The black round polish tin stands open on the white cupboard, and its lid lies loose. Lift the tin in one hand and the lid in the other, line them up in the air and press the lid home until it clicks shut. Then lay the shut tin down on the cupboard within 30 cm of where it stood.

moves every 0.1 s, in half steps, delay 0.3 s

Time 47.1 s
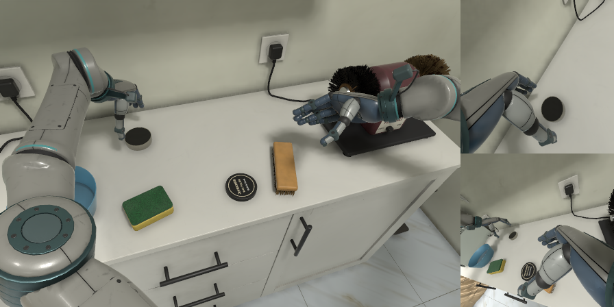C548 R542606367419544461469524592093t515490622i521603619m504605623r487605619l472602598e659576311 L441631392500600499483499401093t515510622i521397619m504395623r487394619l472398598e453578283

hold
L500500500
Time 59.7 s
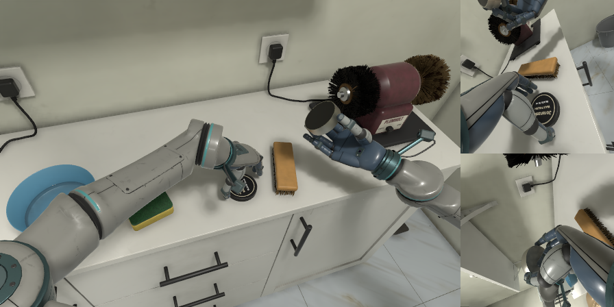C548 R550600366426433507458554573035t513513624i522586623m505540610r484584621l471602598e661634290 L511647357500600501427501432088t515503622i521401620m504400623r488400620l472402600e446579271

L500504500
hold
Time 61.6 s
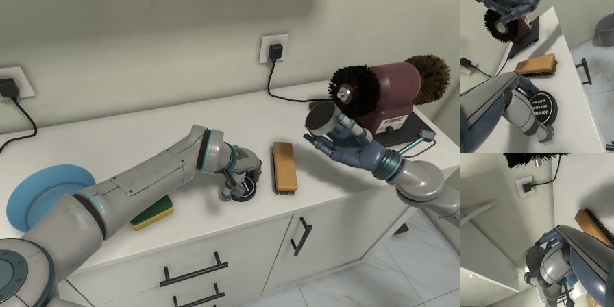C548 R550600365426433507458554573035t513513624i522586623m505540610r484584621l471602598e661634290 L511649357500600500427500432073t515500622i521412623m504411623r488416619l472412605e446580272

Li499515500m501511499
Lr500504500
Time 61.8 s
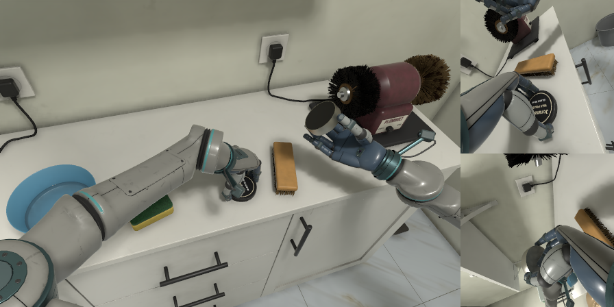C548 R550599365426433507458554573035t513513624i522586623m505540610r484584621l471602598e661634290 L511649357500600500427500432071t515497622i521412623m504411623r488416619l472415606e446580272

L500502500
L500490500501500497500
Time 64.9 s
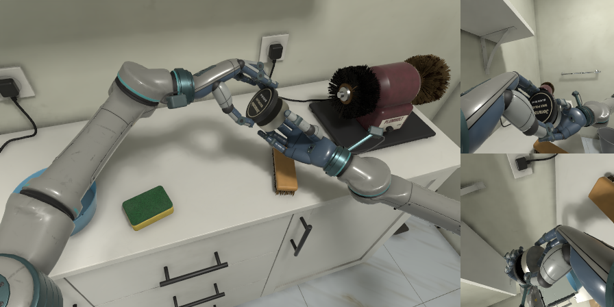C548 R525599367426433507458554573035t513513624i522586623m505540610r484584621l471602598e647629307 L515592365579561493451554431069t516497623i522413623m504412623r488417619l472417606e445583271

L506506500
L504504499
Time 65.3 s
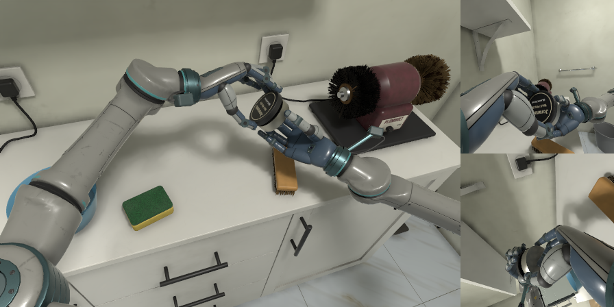C548 R525599367426433507458554573035t513513624i522586623m505540610r484584621l471602598e647629307 L517594366576564489448551432069t515496623i521412623m504412623r488417620l472417606e446583273

hold
hold
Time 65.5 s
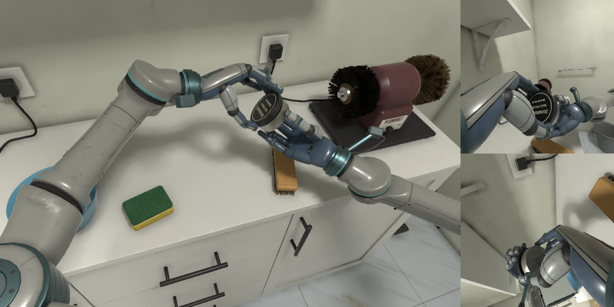C548 R525599367426433507458554573035t513513624i522586623m505540610r484584621l471602598e647629307 L517595365576564489448551432069t515496623i521412623m504412623r488417620l472417606e446583273

hold
L502502499
hold
L504504499
L504504500
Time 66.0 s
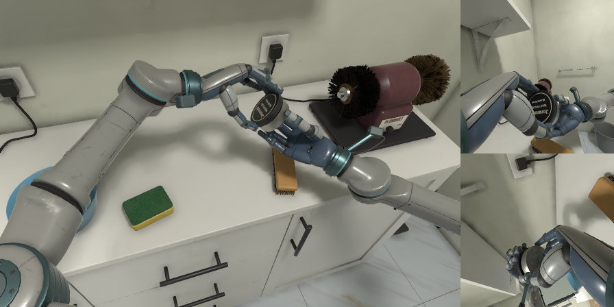C548 R525599367426433507458554573035t513513624i522586623m505540610r484584621l471602598e647629307 L518595366576564489448551432069t515496623i521412623m504412623r488417620l472417606e446583273

L504504500
L504502500
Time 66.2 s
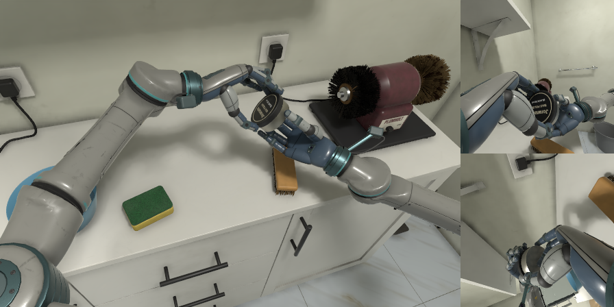C548 R525599367426433507458554573035t513513624i522586623m505540610r484584621l471602598e647629307 L518595365576564489448551432069t515496623i521412623m504412623r488417620l472417606e446583273

hold
hold
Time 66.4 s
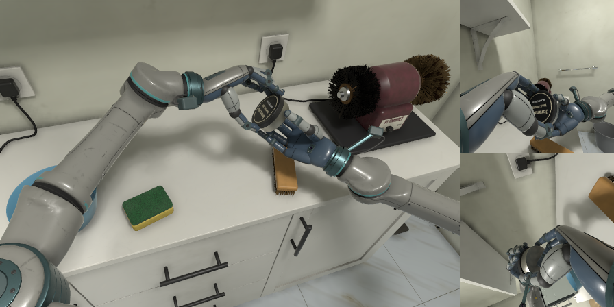C548 R525599367426433507458554573035t513513624i522586623m505540610r484584621l471602598e647629307 L518596365576564489448551432069t515496623i521412623m504412623r488417620l472417606e446583273

hold
L504504499t501466494i499520500m500513498r501505500
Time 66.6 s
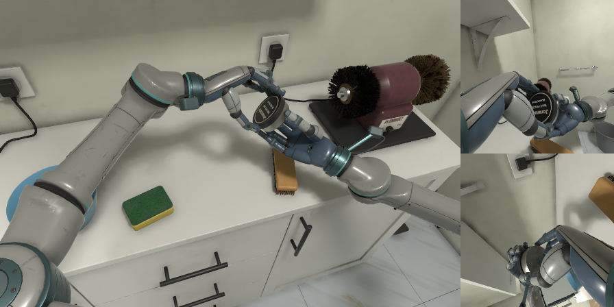C548 R525599367426433507458554573035t513513624i522586623m505540610r484584621l471602598e647629307 L519596365576564489448551432069t515496623i521412623m504412623r488417620l472417606e446583273

L506506500t501464493i499522500m500514498
L508508499
L512510498
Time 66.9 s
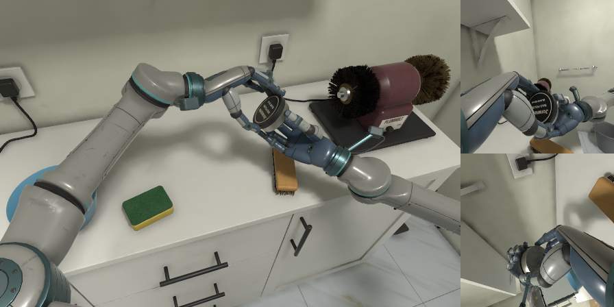C548 R525599367426433507458554573035t513513624i522586623m505540610r484584621l471602598e647629307 L519596365576564489448551432069t515496623i521412623m504412623r488417620l472417606e446583273

L514512497
L515512499e501508502
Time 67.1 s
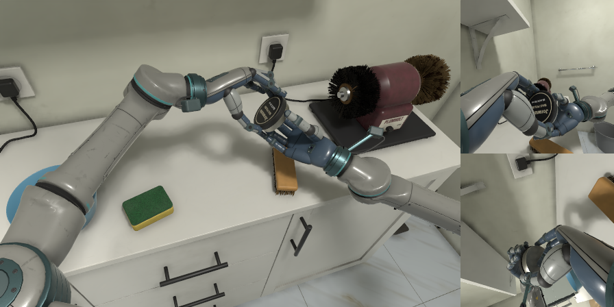C548 R526600367426434507458554573035t513513624i522586623m505540610r484584621l471602598e647629307 L520597365576564490448551432069t515496623i521412623m504412623r488417620l472417606e446583273

L516514498e501512504
L516514496e500516504
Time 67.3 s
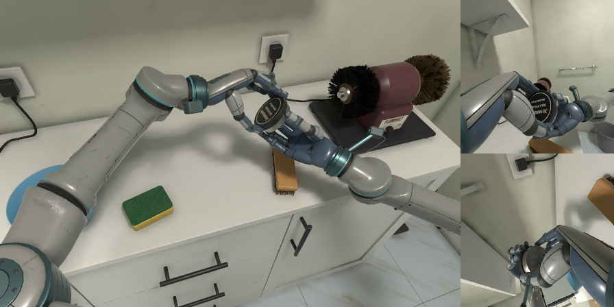C548 R526600367426434507458554573035t513513624i522586623m505540610r484584621l471602598e647629307 L520597365576564490448551431068t515495623i521412623m504412623r488417620l472417606e446584273

L516512496
hold
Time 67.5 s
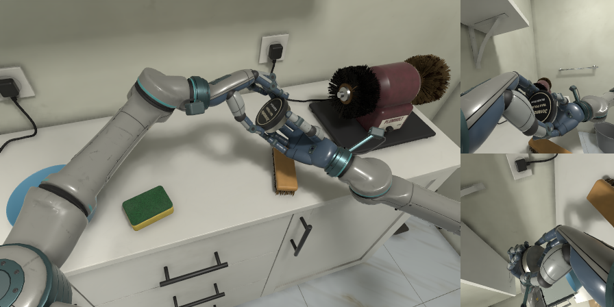C548 R526600367425434507459555573035t513513624i522586623m505540610r484584621l471602598e648629307 L521598366576564490448551431068t515495623i521412623m504412623r488417620l472417606e446584273

hold
L514510497
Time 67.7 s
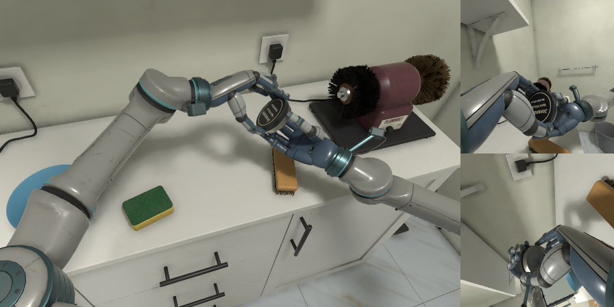C548 R527600367425434507459555573035t513513624i522587623m505540609r484584621l471602598e648629306 L521598366576564490448551431068t515496623i521412623m504412623r488417620l472417606e446586273

hold
hold
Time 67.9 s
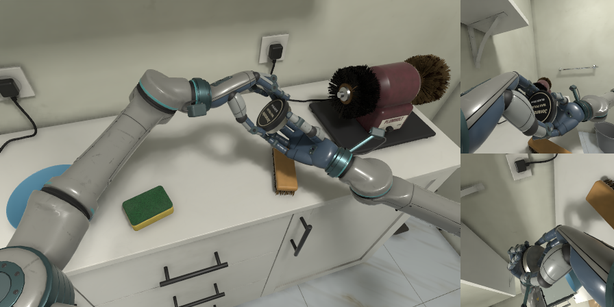C548 R527601367425434507459555573035t513513624i522587623m505540609r484584621l471602598e647629306 L521598365576564490449551431068t515496623i521412623m504412623r488417620l472417606e446586273

Rm500501501r503485499 L507506495
Rm500501502 L501500497
L497496499
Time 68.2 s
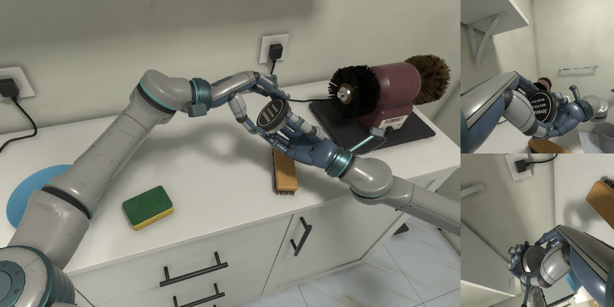C548 R527601367425434507459555573035t513513624i522587623m505540609r484584621l471602598e647629306 L522598366576564490449551431068t515496623i521412623m504412623r488417620l472417606e446586273

L496494500
Rm500500499 L493494498
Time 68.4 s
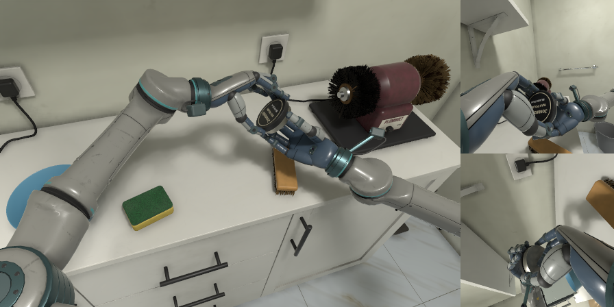C548 R526600367425434507459555573035t513513624i522587623m505540609r484585621l471602598e647629306 L521598365576564490448551431068t515495623i521412623m504412623r488417620l472417606e446586273

L494494500
L494494500
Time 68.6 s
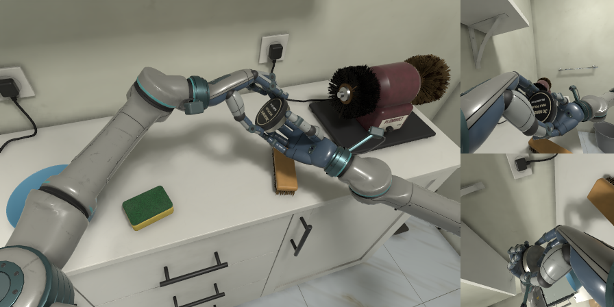C548 R526600367426434507458554573035t513513624i522587623m505540610r485585621l471602598e647629306 L520597365576564490448551432068t515496623i521412623m504412623r488417620l472417606e446586273

L494494500
hold
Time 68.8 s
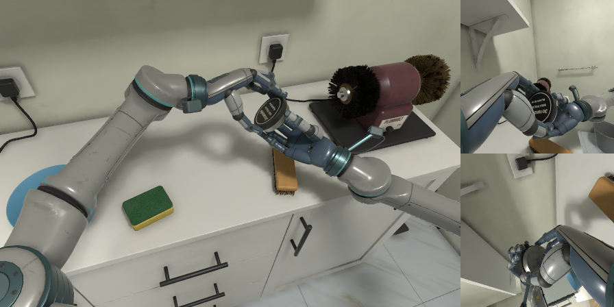C548 R525599366426433507458554573035t513513624i522587623m505540610r485585621l471602598e647629307 L520597365576564489448551432069t515495623i521412623m504412623r488417620l472417606e446585273

Rm500500501
hold
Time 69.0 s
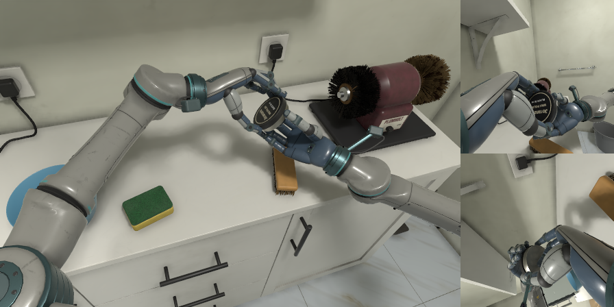C548 R525599366426433507458554573035t513514624i522587623m505539609r485586621l471602598e647629307 L519596365576564489448551432069t515495623i521412623m504412623r488417620l472417606e446585273

hold
Rt492490498i500514497r500508500
Rt492487498i500515497r500511499
Ri500515497r500513498
Rt496486498i500508498r500510498
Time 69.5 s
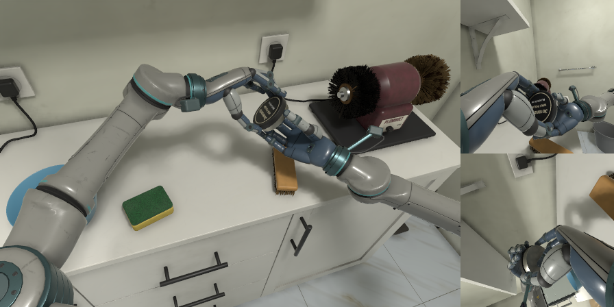C548 R525599366426433507458554573035t513514624i522587623m505540610r484586621l471602598e646629307 L519596365576564489448551432069t515495623i521412623m504411623r488417620l472417606e446585273

Rt497487498i500501500r501505499
Rt498492499i499498501r502501500
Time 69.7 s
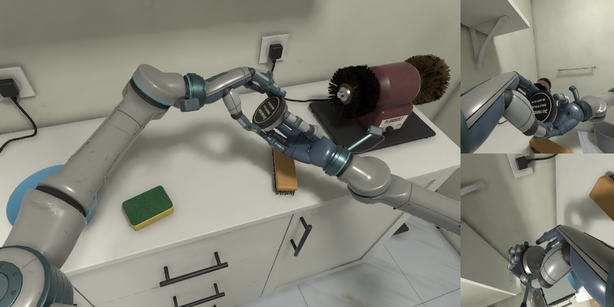C548 R525599367426433507458554573046t507508623i522597621m505540610r485591621l471602598e647629307 L519596365576564489448551432069t515495623i521412623m504412623r488417620l472417606e446585273

Rt499498500i499497501r502499500
Rt500502500
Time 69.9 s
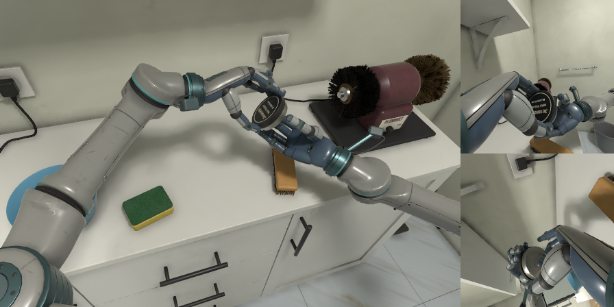C548 R525599367426433507458554573057t505500622i522603619m505540610r485599620l471602598e647629307 L519596365576564489448551432069t515495623i521412623m504412623r488417620l472417606e446585273

hold
hold
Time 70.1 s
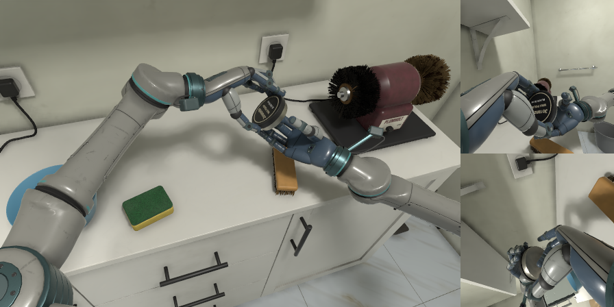C548 R525599367426433507458554573064t503492621i522602620m505540610r486600619l471602598e647629307 L519596365576564489448551432069t515495623i521412623m504412623r488417620l472417606e446585273

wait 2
R516514498 L488494502500500504500
R533528496 L475492503501500508500
R544536496 L471510502503502518500
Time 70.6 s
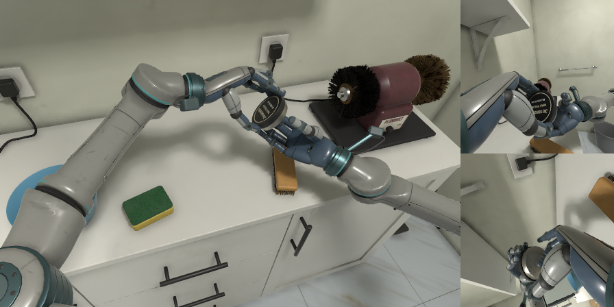C548 R525599367426433507458554573061t503494621i521601620m505540610r487599619l472602598e647629307 L519596365576564489448551432069t515495623i521412623m504412623r488417620l472417606e446585273

R545538496e512554442 L469532503504502526500
R541536495 L468544506503500531500
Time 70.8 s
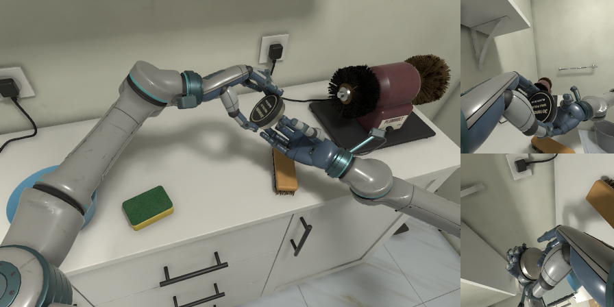C548 R528602366426434507458554573061t503494621i521601620m505540610r487599619l472602598e647630305 L517595366575565490447550432069t515495623i521412623m504412623r488417620l472417606e446585273

R533530496 L464550507503500535500
R519514499 L465550505503502535500
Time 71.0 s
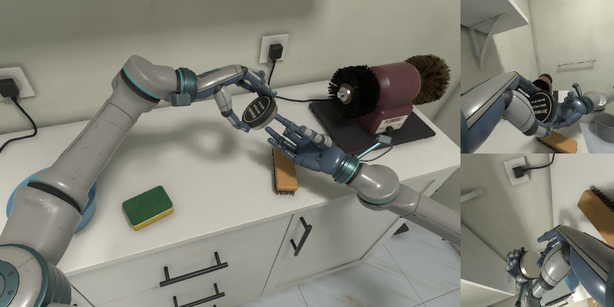C548 R533606366426434507458555573061t503494621i521601620m505539610r487599619l472602598e649635300 L513598366569571490442546433069t515495623i521412623m504412623r488417620l472417606e446584273

L465550505505500535500
R500500500 L464552505505500536500
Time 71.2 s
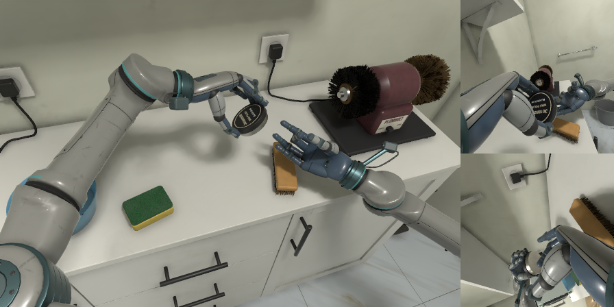C548 R537610366425434507458555573061t503494621i521601620m505539610r487599619l472602598e651640293 L509603367560579491437540433069t515495623i521412623m504412623r488417620l472417606e446583273

L465554505505502536500
L468554506503502535500
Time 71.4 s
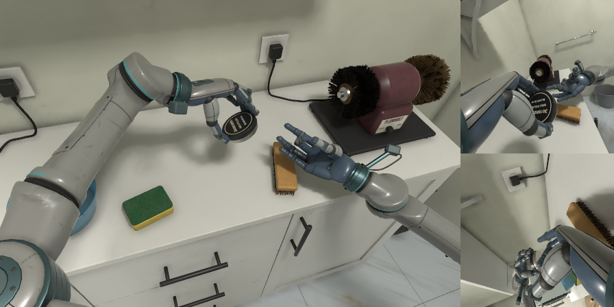C548 R539611365426434507458554573061t503494621i521601620m505539610r487599619l472602598e650643290 L505609367549587492432532434069t515495623i521412623m504412623r488417620l472417606e446582273

R500500500 L468554506503500535500
L470562505504500533500i498523499m501514498
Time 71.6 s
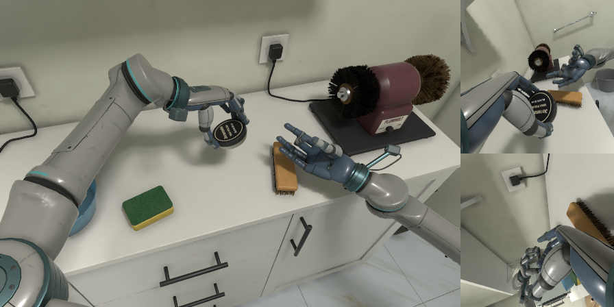C548 R539611365426434507458554573061t503494621i521601620m505539610r487599619l472602598e650644289 L500616368536593494428524435069t515495623i521412623m504412623r488417620l472417606e446581273

L474568504504502528500
L479570502503500520500
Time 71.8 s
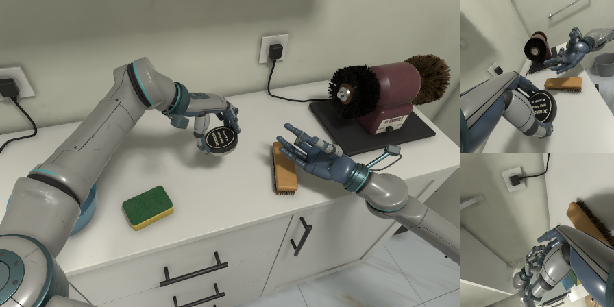C548 R539611365426433507458554573061t503494621i521601620m505539610r487599619l472602598e650644289 L496622369524597494425514435069t515495623i521412623m504412623r488417620l472417606e447580274

L488566502502500512500
L492556501500500506500
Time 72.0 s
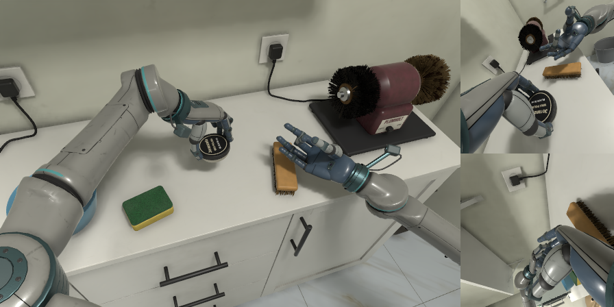C548 R539611365426433507458554573061t503494621i521601620m505539610r487599619l472602598e650644289 L493629369512599496424506436068t515495623i521412623m504412623r488417620l472417606e447580274

L496544500500500504500
R500500500 L498532501
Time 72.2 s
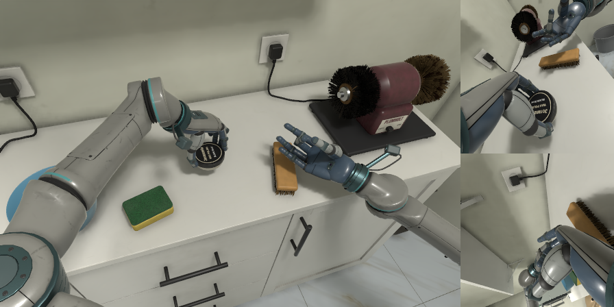C548 R539611365426433507458554573061t503494621i521601620m505539610r487599619l472602598e650644289 L490637370505600497424502436068t515495623i521412623m504412623r488417620l472417606e447581274

L500522500
L500510500
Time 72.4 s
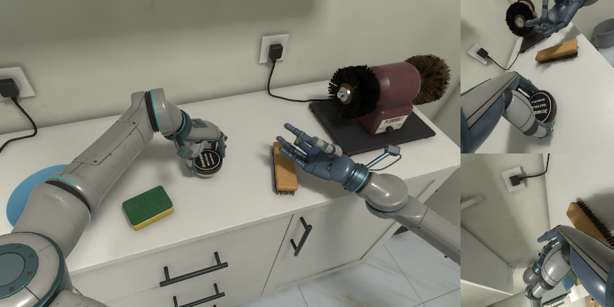C548 R539611365426433507458554573061t503494621i521601620m505539610r487599619l472602598e650644289 L489643370503600497423501436068t515495623i521412623m504412623r488417620l472417606e447582275

hold
L500500500501500502500
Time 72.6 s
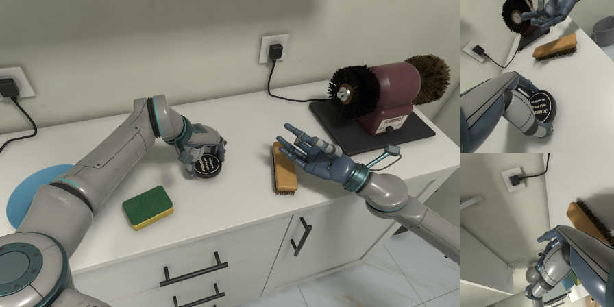C548 R539611365426433507458554573061t503494621i521601620m505539610r487599619l472602598e650644289 L489646370503600497423500436068t515495623i521412623m504412623r488417620l472417606e447583276

hold
L500500500500500500500
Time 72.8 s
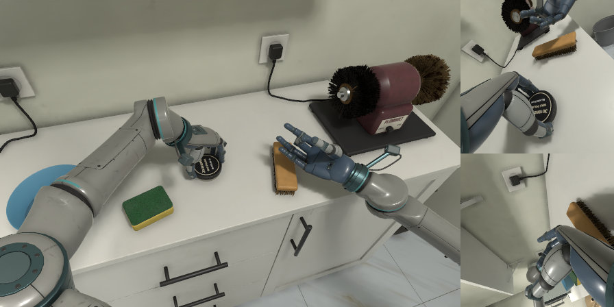C548 R539611365426433507458554573061t503494621i521601620m505539610r487599619l472602598e650644289 L489647370503600497423500436068t515495623i521412623m504412623r488417620l472417606e447584276

Rt512504501i500496501m499517508r501498500l500495503 L500502500t499473496i499517500m501510499r501504500
Rt512496501i500503499m499561514r501503501l501500500 Lt500491500i500506501m500504500r500501500
